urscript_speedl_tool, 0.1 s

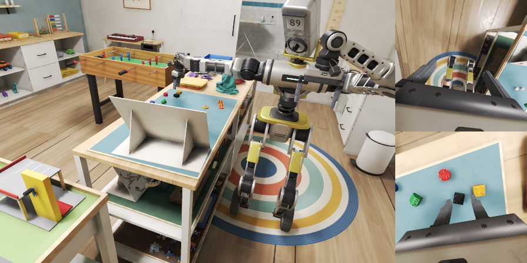R -123 585 1652, -14 99 6, 38 -1 92, 44. L 435 321 813, 0 100 0, -94 0 34, 110. Base. Camera 667, 2 50 87, 100 -5 0

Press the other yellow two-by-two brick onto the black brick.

speedl(in_tool([-0.004, 0.129, 0.059, -0.01, 0.02, 0.13]), a=5) # right
rq_move(154) # right
speedl(in_tool([0.000, 0.000, 0.000, 0.00, 0.00, 0.00]), a=5) # left
rq_move(0) # left
set_base([0.000, 0.000, 0.00])
